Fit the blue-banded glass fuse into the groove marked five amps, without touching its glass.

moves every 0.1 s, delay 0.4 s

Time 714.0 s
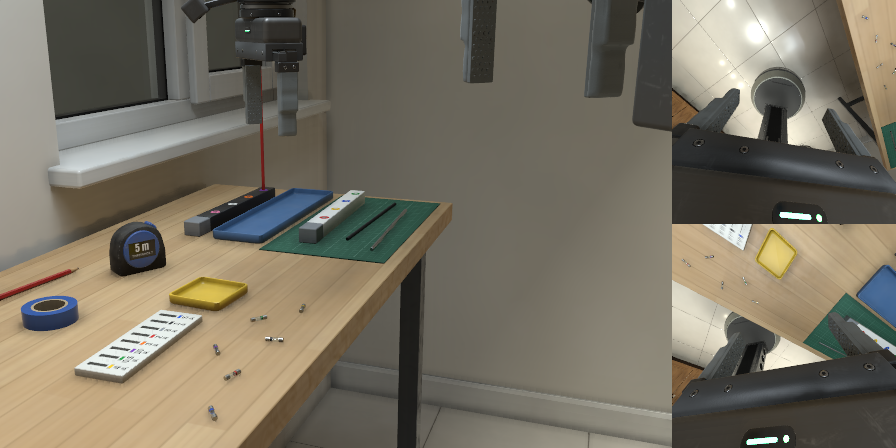C515 R480529477500600500458500591110e517430519 L532508370500600500458500591110e586405346

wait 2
R500500503499500501500
R499499508499500502500
R498499513498500503500
R498499517496499504500
R498501520495499505500e514515534
R499503523495499506500e516520539
R500505523494498507500e519525541
R501507522494498508500e521530543
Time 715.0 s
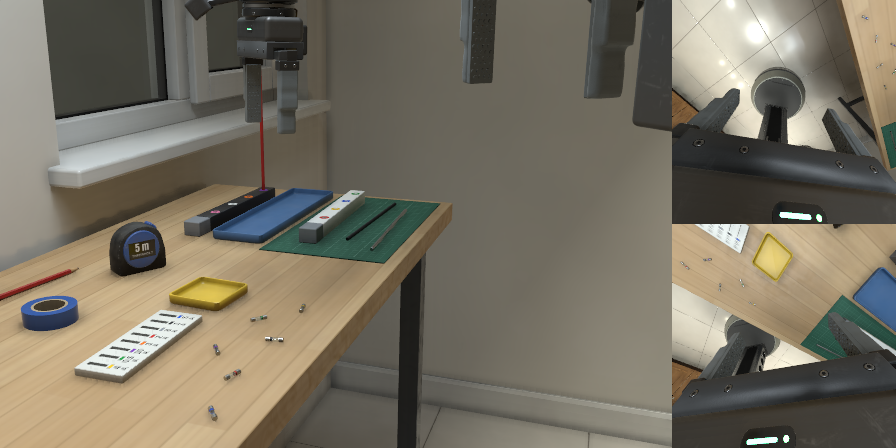C515 R480529481497600498458501591110e519431523 L532508370500600500458500591110e586405346

R503511519493497509500
R503514515493496509500
R505518509493495509500
R505519501492494509500
R505520493492493510500
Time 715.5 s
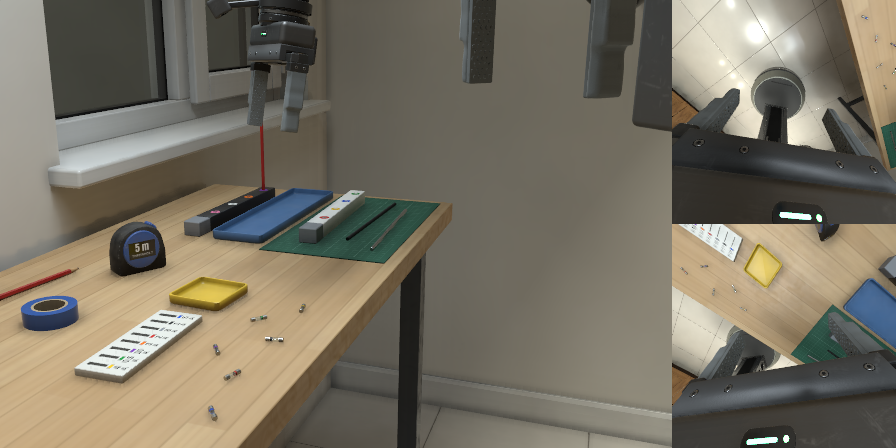C515 R480532493483597485454506589110e530446548 L532508370500600500458500591110e586405346

R505520485492493510500
R504520478492492511500e512569509
R503517472493492511500e508565502
R503513467493491511500e505562495
R502509464494491511500e501558489
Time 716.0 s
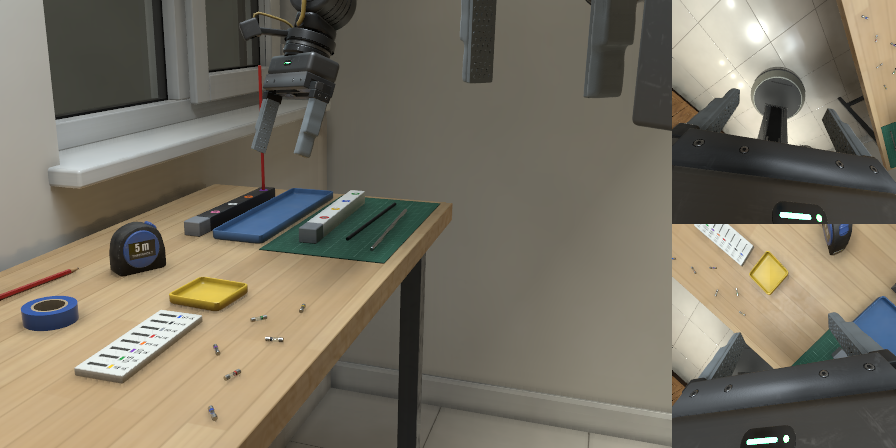C515 R482542493470590469443509582110e540475562 L532508371500600500458500591110e586405346

R502506462494492511500e499555484
R501503462494492510500e497547481
R501500465495493509500e496539481
R502498469496494508500e496533482
R502497475497495507500e497526484
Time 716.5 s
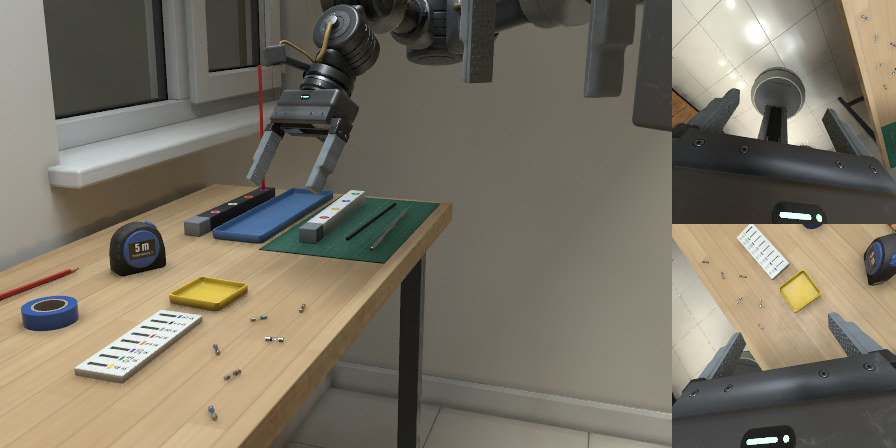C515 R483549476459578453429506570110e542507559 L532508371500600500458500591110e586405346

R501497481498496505500e497518488
R501498488498498503500e498511492
Re500504497
R500499499
hold
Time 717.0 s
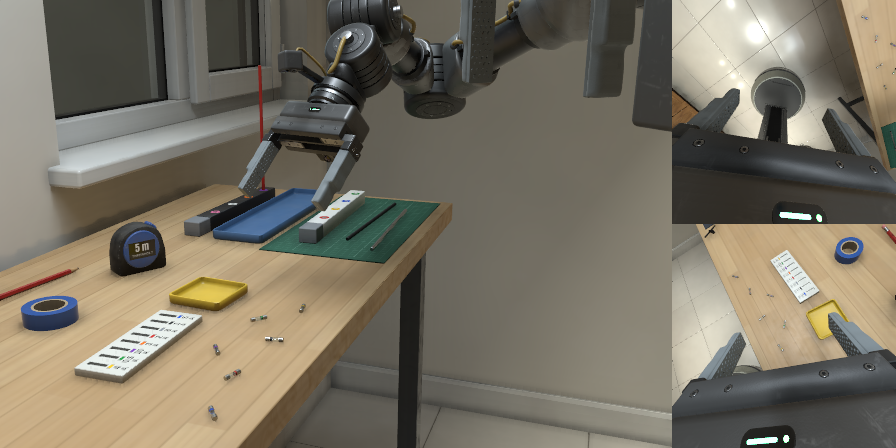C515 R484548462455570444422500563110e541521551 L532508370500600500458500591110e586405346

hold
R498504490503502498460e482494491
R496508480506505495460e464491479
R495509474507506494460e456495465
R495509472507506493460e455493460
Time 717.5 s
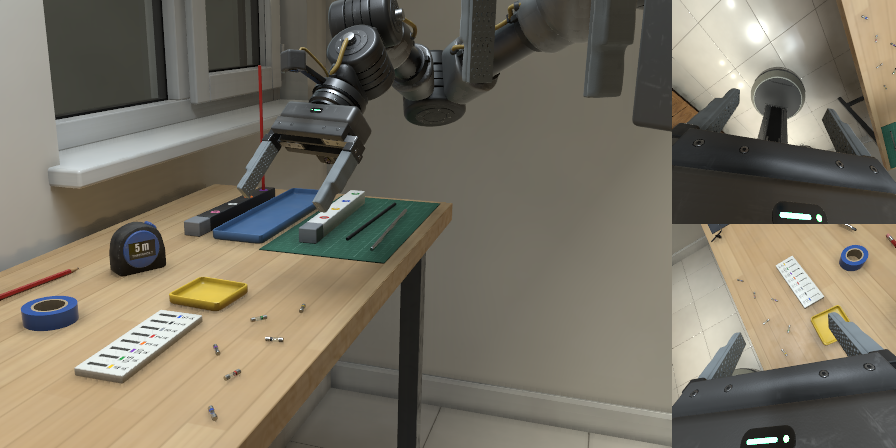C515 R484548460455568442422500562110e540524550 L532508371500600500458500591110e586405346

R495508471507506493460e453478462
R494507471508507493462e451461463
R495507472508507492500e455457461
R495507471508507492500e460459456
R494509465508508490500e463460446
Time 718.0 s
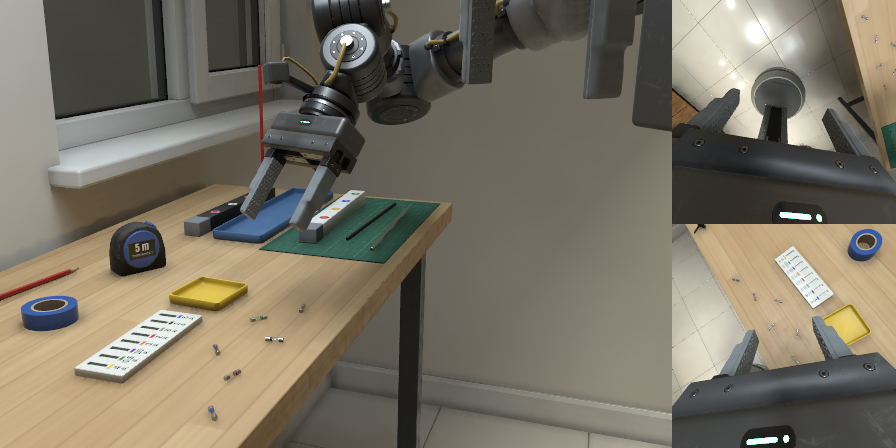C515 R482552448457577453427501569065e524521537 L532508370500600500458500591110e586405346

R492510459509509489500e466461434
R492511457510510488500e472464429
R493512456510510487500e480467427
R493514456509510486500e488470427
R493516457508510486500e495474426
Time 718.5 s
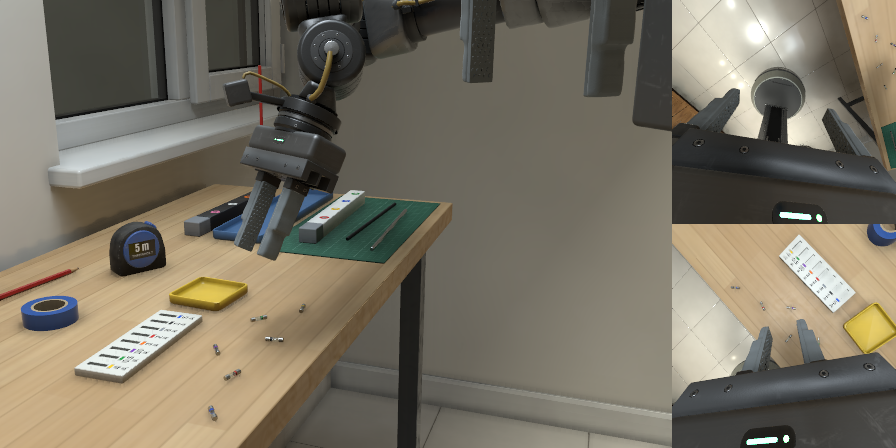C515 R478556432464589470438501578034e502501515 L532508371500600500458500591110e586405346

R493519460508511486500e503481429
R493523461507511486500e510488428
R494525469505509488500e512497437
R495524479504507491500e513506450
R497520489502504495500e509511469
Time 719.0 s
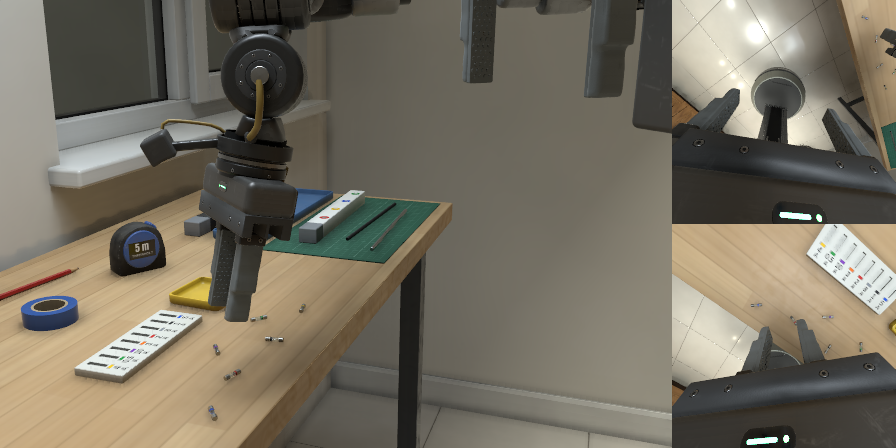C515 R474565407486599493455500589034e493483469 L532508370500600500458500591110e586405346

R499516495e504513485
R499508498
hold
R500500500500500500500
hold
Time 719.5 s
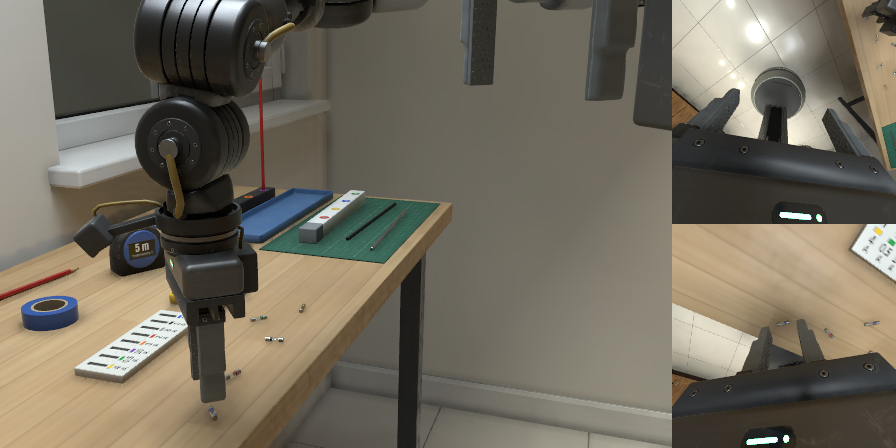C515 R472576397500600500465500594034e499484448 L532508370500600500458500591110e585405346

hold
R499505499500501500497
R498509499
R499509499500501500500
R499507500
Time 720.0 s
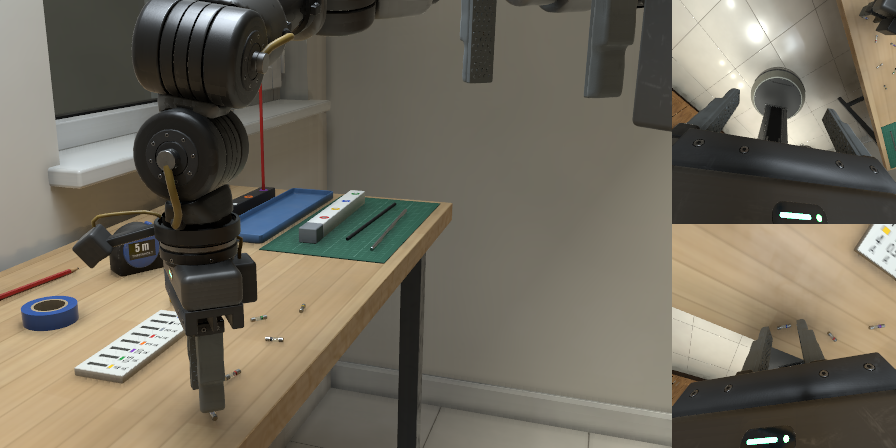C515 R472577397500600500465500594034e499486446 L532508370500600500458500591110e586405346

R500505500
hold
hold
R500500500500500500497
hold
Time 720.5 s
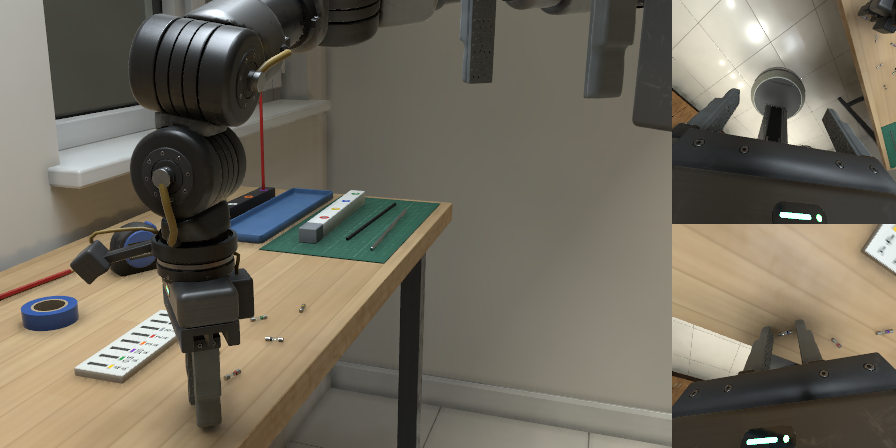C515 R471581396500600500466500594031e500489445 L532508370500600500458500591110e586405346

hold
R500500500500500500497
R500500500500500500497
hold
R501499500500500500497
hold
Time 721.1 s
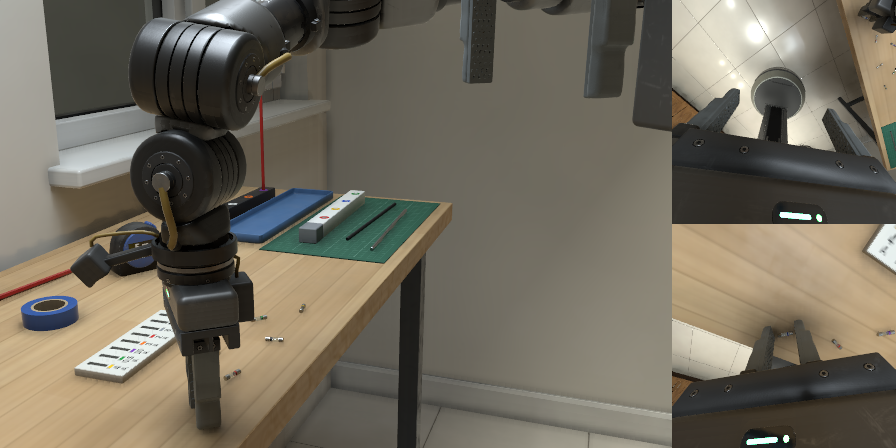C515 R471581396500600500466500594027e500489445 L532508370500600500458500591110e586405346

R500500500500500500497
hold
R500500500500500500497
hold
hold
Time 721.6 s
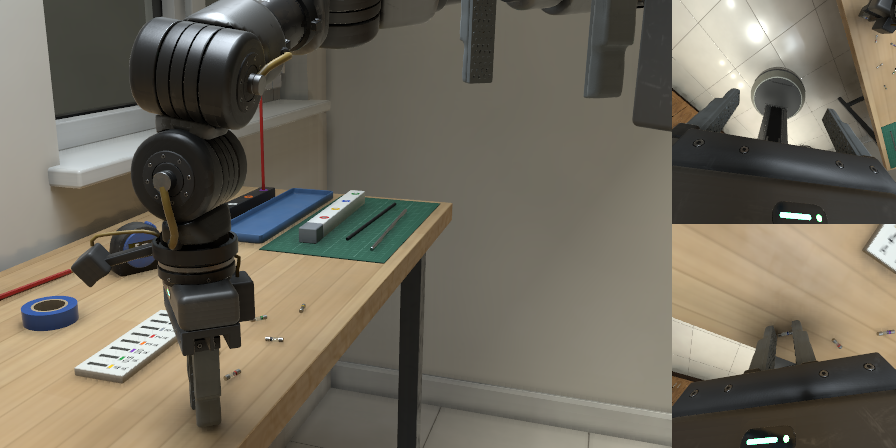C515 R472581396500600500466500594020e500489445 L532508370500600500458500591110e586405346

hold
R499494503499499500500
R497489508499497500500
R493484518500491500500
R490484528500485500500
R486486534500482500500
R486490537500482500500
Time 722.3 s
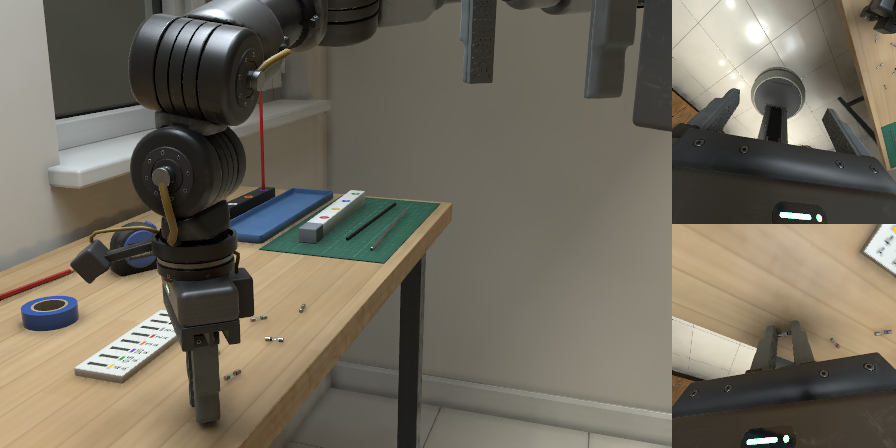C515 R471579398500600499464501593019e499488447 L532508370500600500458500591110e586405346

R486493536500482500500
R486495537500481500500e495489530
R486497536500481500500e496489527
R485498537500481500500e497490526
R485500537500482500500
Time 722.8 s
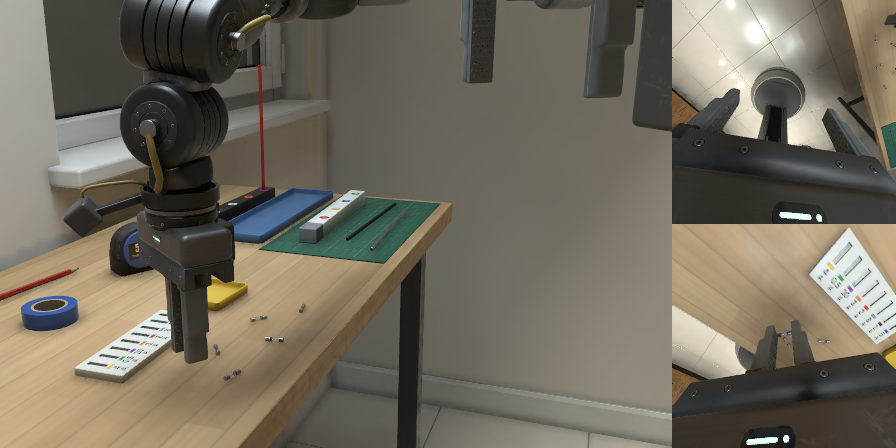C515 R464573414500600499438500579019e494481463 L532508371500600500458500591110e586405346

R486501537500482500500
R486504537500482501500
R487506536501482501500
R489508529501485500500
R492508521500489500500
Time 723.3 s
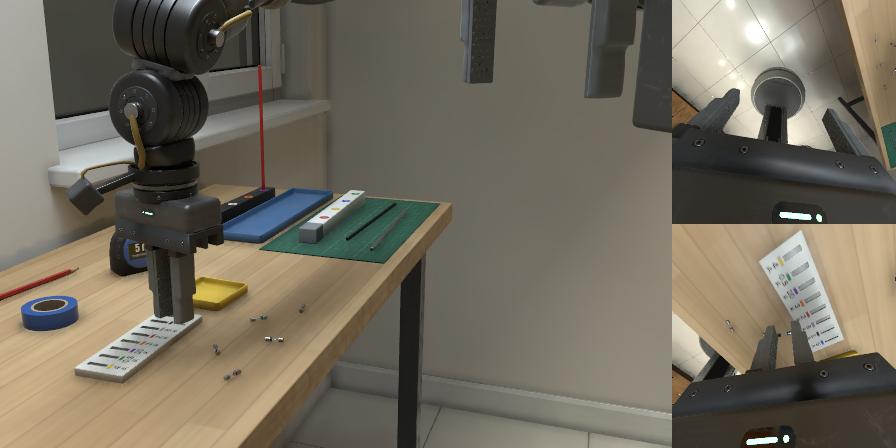C515 R457572433500600499416501554019e493477476 L532508370500600500458500591110e586406346

R495508513500494500500
R497507507500497501500
R498504503
R500502501500500500500
hold
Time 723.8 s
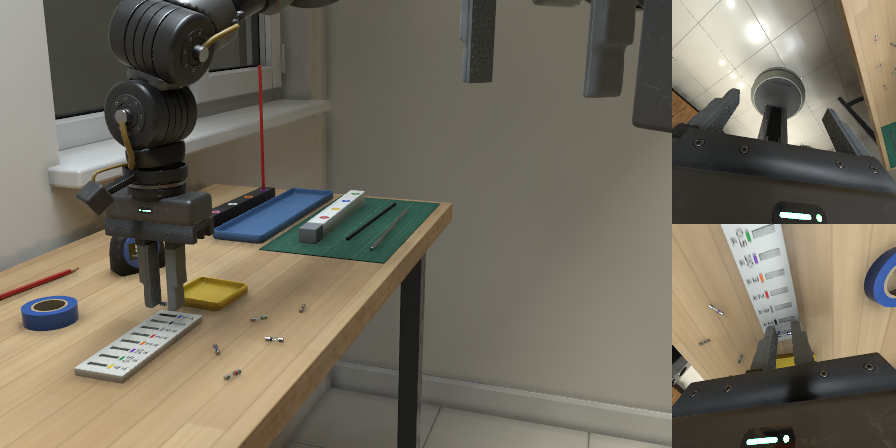C515 R452576447500600499406500533019e493478483 L532508370500600500458500591110e586406346

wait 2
R500502500
R500504500
R500504500
R500503499
R500502499
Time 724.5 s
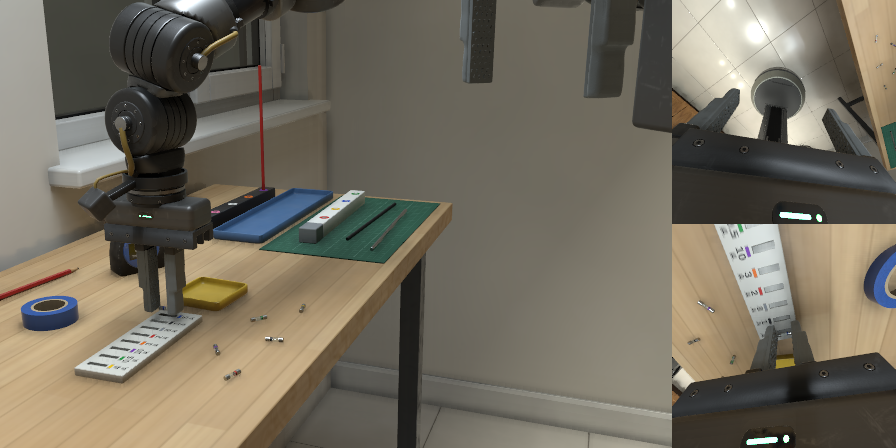C515 R451577448500600500405500532019e493479484 L532508370500600500458500591110e586406346

hold
hold
R500500500500500499505
R501499500
R501494500
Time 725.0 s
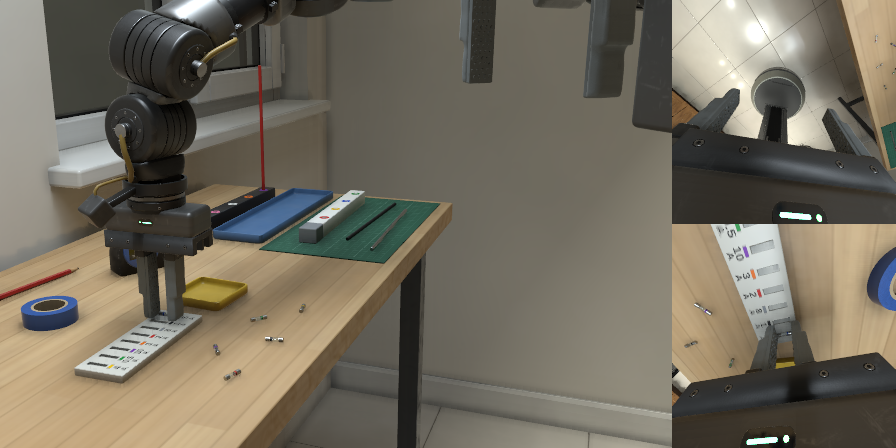C515 R451579448500600500405500532019e493480483 L532508370500600500458500591110e586406346

R502487501500500500537
R505476501
R510469502e502475513
R514466503
R517468504
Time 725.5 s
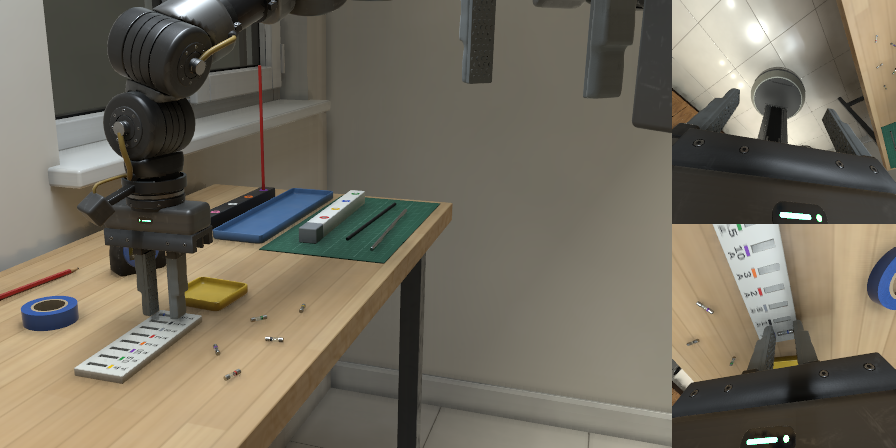C515 R451578448501600500405501532031e493480483 L532508370500600500458500591110e586406346

R515473504
R511479502
R506488501
hold
hold
